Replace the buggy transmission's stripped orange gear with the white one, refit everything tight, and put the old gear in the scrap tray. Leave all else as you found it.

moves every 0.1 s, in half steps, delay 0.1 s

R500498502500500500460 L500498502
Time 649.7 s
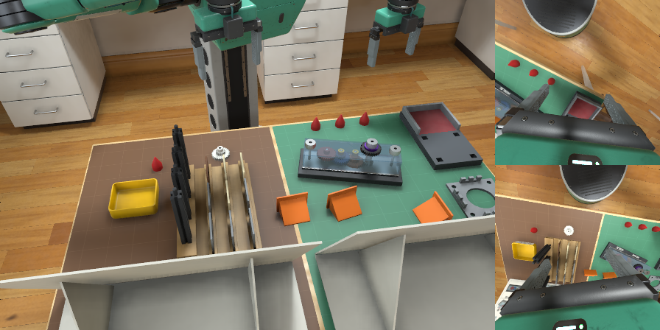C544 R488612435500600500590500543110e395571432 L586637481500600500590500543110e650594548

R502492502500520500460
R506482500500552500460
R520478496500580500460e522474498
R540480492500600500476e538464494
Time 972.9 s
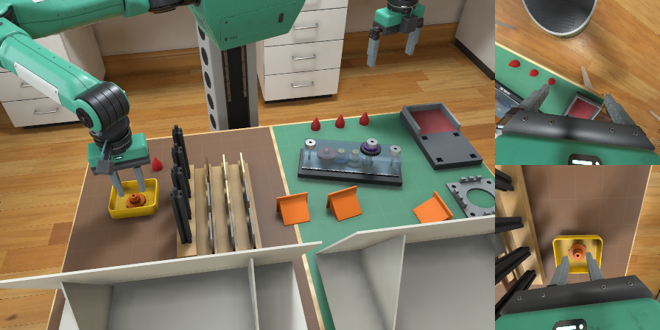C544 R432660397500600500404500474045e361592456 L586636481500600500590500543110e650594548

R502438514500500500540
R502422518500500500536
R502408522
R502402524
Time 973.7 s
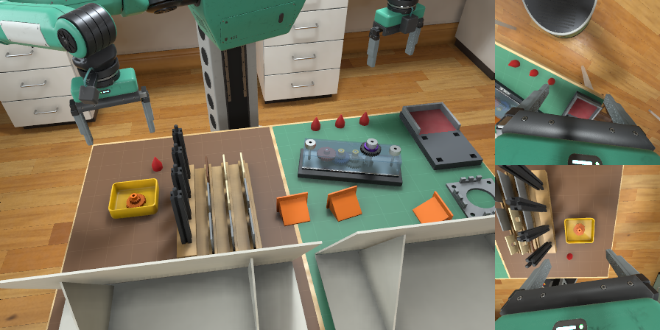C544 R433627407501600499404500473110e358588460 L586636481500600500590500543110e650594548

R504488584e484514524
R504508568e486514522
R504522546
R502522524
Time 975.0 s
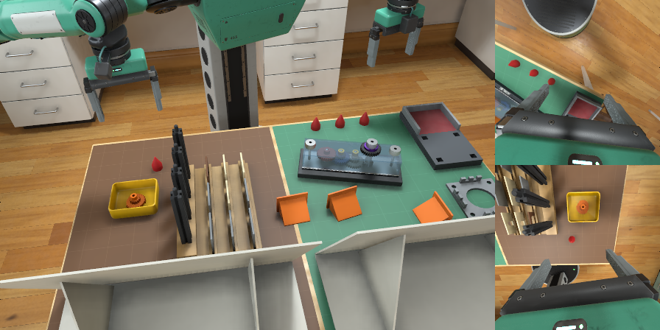C544 R434629423500600500404500473110e353593467 L586636481500600500590500543110e650594548

done
